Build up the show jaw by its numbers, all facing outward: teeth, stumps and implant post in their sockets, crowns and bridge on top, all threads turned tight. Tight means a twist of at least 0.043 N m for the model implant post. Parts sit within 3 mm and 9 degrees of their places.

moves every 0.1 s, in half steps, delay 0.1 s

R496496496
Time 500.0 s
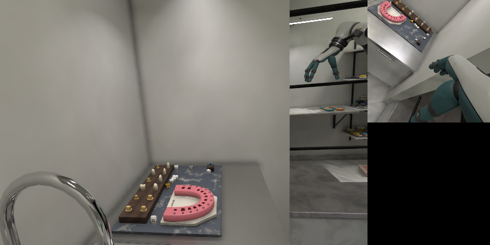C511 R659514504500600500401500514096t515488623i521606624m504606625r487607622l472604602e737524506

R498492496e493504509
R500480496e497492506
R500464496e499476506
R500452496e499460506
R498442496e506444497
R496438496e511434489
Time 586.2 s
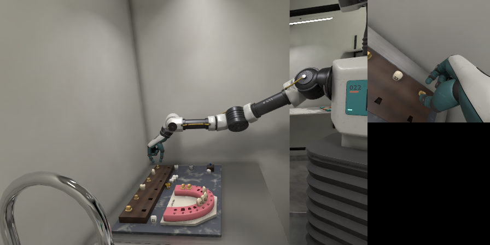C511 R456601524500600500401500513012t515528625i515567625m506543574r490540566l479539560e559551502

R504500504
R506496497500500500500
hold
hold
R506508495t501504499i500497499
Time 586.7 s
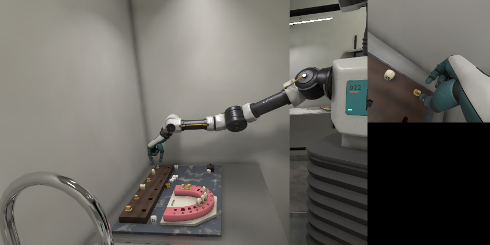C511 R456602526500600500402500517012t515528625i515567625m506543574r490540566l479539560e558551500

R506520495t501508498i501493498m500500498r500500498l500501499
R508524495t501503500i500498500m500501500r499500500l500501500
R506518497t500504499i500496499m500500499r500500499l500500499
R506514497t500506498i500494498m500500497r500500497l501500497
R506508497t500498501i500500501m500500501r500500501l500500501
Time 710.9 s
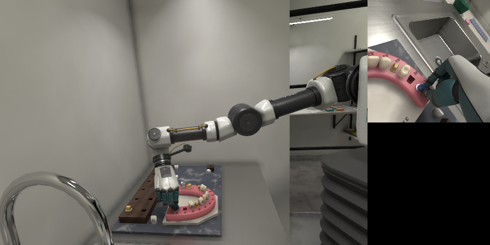C511 R482605419500600498523498403000t514544622i517552624m506544569r490541562l478541556e549538432

Rt503488502i499509501
Rt502489502
Rt500493501
hold
Rt499499500
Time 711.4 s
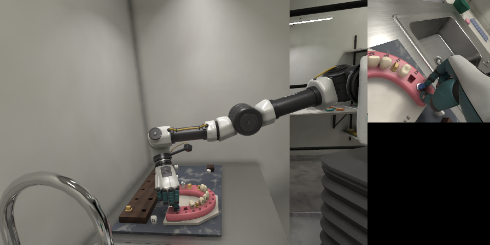C511 R483605420500600498522498403006t515532624i516561625m506544569r490541562l478541556e549538432

Rt500501500
Rt500500501m500499503r500500502l500499501
Ri499501500m500499504l500500502
Rt500498500i499502500m500499504l500500502
Rt500498500i499503500m500500502r500500502l500500502
Ri500502500m500500501
hold
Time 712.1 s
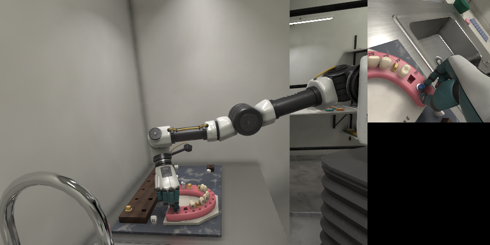C511 R483605420500600498522498403008t515530624i515563625m506543574r490541565l478540558e549538432

Rr500499501
R506488497l501499501e506520503
R508478499e513544507
R510476499e517550510
R516488500
R520502500
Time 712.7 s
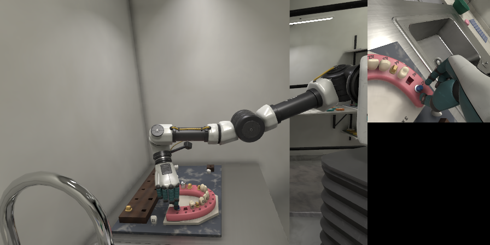C511 R483602420500600498522498403009t515530625i515564625m507543574r490540566l479539559e553548434

R516510500
R508510497
R504506498
hold
R504496498
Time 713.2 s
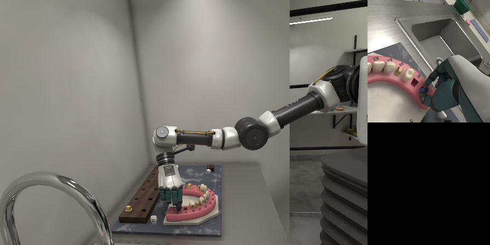C511 R485605420500600498522498403009t515530625i515564625m507543574r490540566l479539559e554551434

hold
Rt500503500i500498500
Rt500506500i500495500
hold
Rt500503500i500495500
Rt501500499i501495500
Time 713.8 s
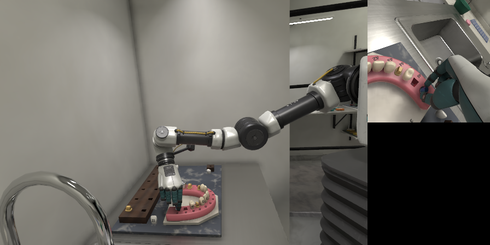C511 R485605420500600498522498403003t515533625i516559626m506543574r490540566l479539559e554551434

Ri500495500
Rt500503499i500498499
Rt501511497i501493497m500500499r500500499l500500499
Rt501517495i502488495m500500497r500500497l500500497
Rt502520494i503485494
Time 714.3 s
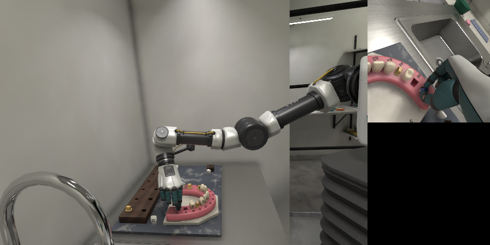C511 R485605420500600498522498403001t515533624i516556625m506543573r490540566l479539559e554551434

Ri503485494m500500497r500500497
Rm500500497r500500497l501501498
Ri502484494m500500497l501501498
Rm500500497r500500497l501501498
Rm500500497r500500497l500500498
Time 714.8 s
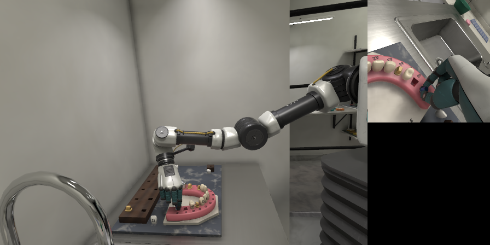C511 R485605420500600498522498403000t515535624i516556625m507544568r491540561l479540555e554551434

hold
Rm500500497r500501497l500500498
hold
hold
Rm500501498r499501499l500501499
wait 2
Rt502514496i502487495m500500501r500500501l500500501
Rt500499499i501501499m500499503r500499502l500499502
Rt499495500i501505500r500499503
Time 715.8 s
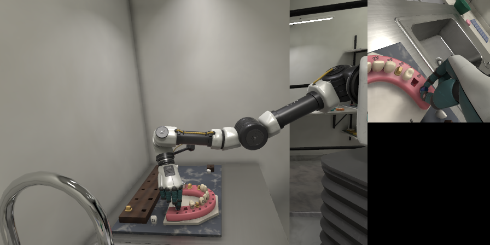C511 R485605420500600498522498403001t515534625i516556625m507545563r490542557l478541552e554551434

Rt496497500i504504500m500500503l501499502
Rt492500500i507501500m500500503r500500502l501500502
Rt490504500i509496500r500500502l501500502
Rt492506500i508495500m500500502
Rt499508500i502493500r500500502
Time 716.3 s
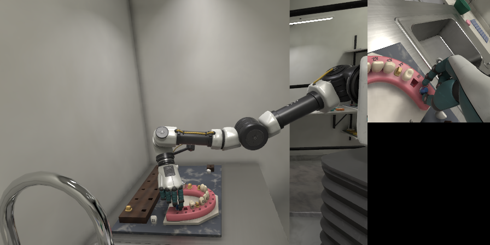C511 R485605420500600498523498403004t507532625i523558625m507544568r490541561l479540555e554551434

Rt508512499i496488497m500500501l500500501
Rt514515497i493483494m500500501
Rt515509498i494488495
Rm500500501
Rt514509498
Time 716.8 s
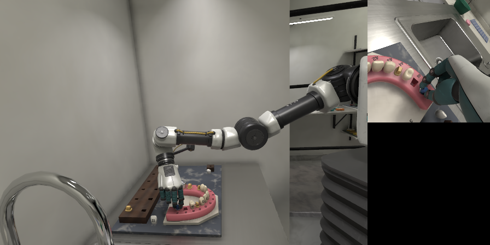C511 R485605420500600498522498403000t507540624i524550625m507544570r490541562l479540556e554551434

Rt514511497i498489495l501500501
Rt514513495i499488494r500500501
Rt515514494i499487493
Rt514515494i499485493
hold
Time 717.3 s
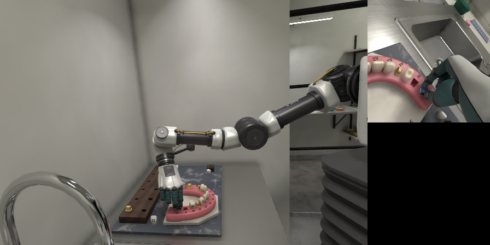C511 R485605420500600498523498403000t507539624i521553625m507544570r490541563l479540557e554551434

Rt514516494
Rt510514495
Rt509506498i496494497m500500501
Rt509495501i495504500
Rt509491501i495508500
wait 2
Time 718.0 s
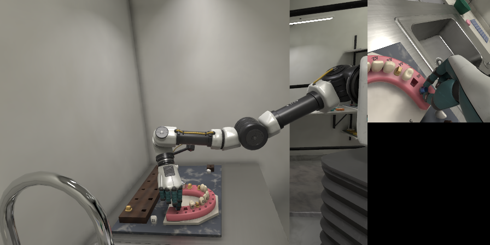C511 R485605420500600498523498403003t512533624i517557625m507544571r490541563l479540557e554551434

Rt500499500i500501500
hold
hold
Rt500501500i499502500m500500502r500500502l500499501
Rt500502500l500500502
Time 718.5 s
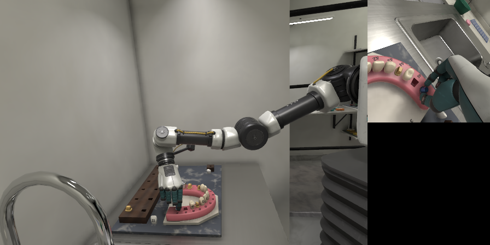C511 R485605420500600498522498403007t515530624i516560625m507544572r490541564l479540557e554551434

Rt500499500i499504500r500500502l500500502
Rm499500502l500500501
R504494500t500496500i500505500
R504480504500502500500t501494500i500506500
R507460509500506502500
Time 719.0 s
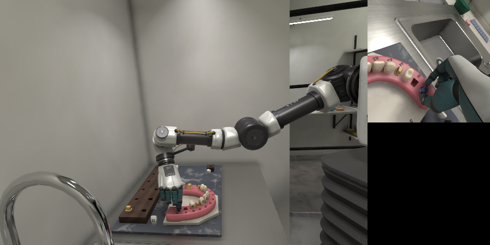C511 R485604420500600498522498403011t515528624i515565625m506544575r490541566l479540559e554551434

R516460538500516504500t500497500
R528476571500526504500
R537488599501534506500
R538490605499536506500
R538490605499536506500
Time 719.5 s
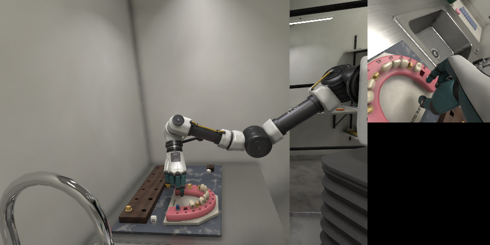C511 R491598438495600499500499400017t515524624i515569625m506544575r490541566l479539559e567566453

R536488605501536506500
R535488603503536506500
R535488603503536506500
R535488601503534506500
R534488595503532506500
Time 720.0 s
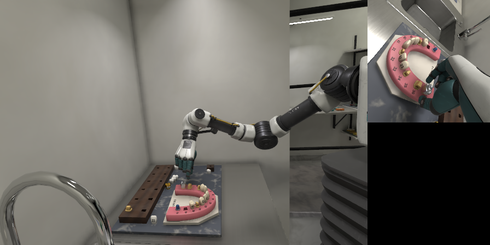C511 R499596463491600503471500404017t515524624i515569625m506544575r490541566l479539559e582567477

R529490579502528504500
R523492560500522504500
R512494533500512502500
R505496511
R502498500500502500500
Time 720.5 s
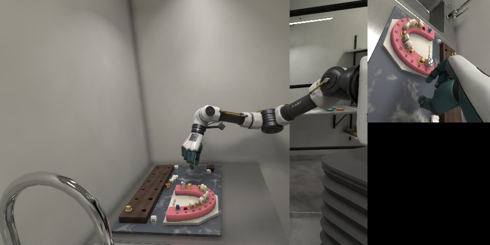C511 R504594480488599506453499412017t515524624i515569625m506544575r490541566l479539559e597557496

hold
hold
B500500501
B498498508
B495495520
